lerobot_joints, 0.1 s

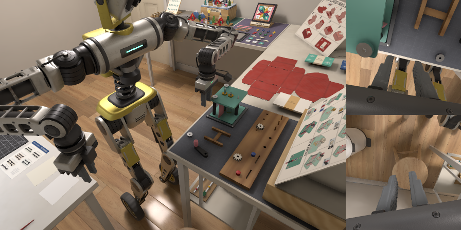R joints 70 92 -69 130 -89 90 8, 301 -358 194, 0 0 -100, -50 87 0, 20. L joints 55 58 -66 137 -107 98 -97, 292 193 131, 0 0 -100, 15 -99 0, 34. Torso joints 444. Base. Camera 763 -420 715, -57 50 -65, 71 70 -8
{"right_j1.pos": 70.2, "right_j2.pos": 91.7, "right_j3.pos": -69.2, "right_j4.pos": 129.7, "right_j5.pos": -88.9, "right_j6.pos": 90.3, "right_j7.pos": 8.3, "right_grip.pos": 18, "left_j1.pos": 54.8, "left_j2.pos": 57.7, "left_j3.pos": -66.4, "left_j4.pos": 137.3, "left_j5.pos": -107.5, "left_j6.pos": 98.2, "left_j7.pos": -96.9, "left_grip.pos": 31, "t1.pos": 443.6, "forward.pos": 0.0, "left.pos": 0.0, "turn_left.pos": 0.0}

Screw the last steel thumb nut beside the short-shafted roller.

{"right_j1.pos": 70.2, "right_j2.pos": 91.7, "right_j3.pos": -69.2, "right_j4.pos": 129.6, "right_j5.pos": -88.8, "right_j6.pos": 90.3, "right_j7.pos": 8.3, "right_grip.pos": 18, "left_j1.pos": 52.8, "left_j2.pos": 51.8, "left_j3.pos": -67.0, "left_j4.pos": 135.9, "left_j5.pos": -111.0, "left_j6.pos": 100.3, "left_j7.pos": -73.3, "left_grip.pos": 31, "t1.pos": 443.3, "forward.pos": 0.0, "left.pos": -0.1, "turn_left.pos": 0.0}
